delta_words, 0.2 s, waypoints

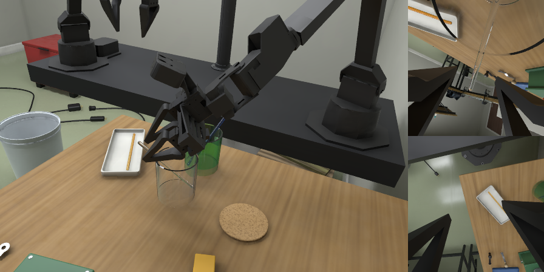R -161 165 723, -6 100 -1, 93 6 -36, 66. L -79 299 444, -76 65 -2, 10 8 -99, 50. Camera 420, 3 52 85, 100 -6 0

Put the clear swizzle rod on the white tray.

R right 0 tipaway 0 L left 1 tipaway 0 close 50
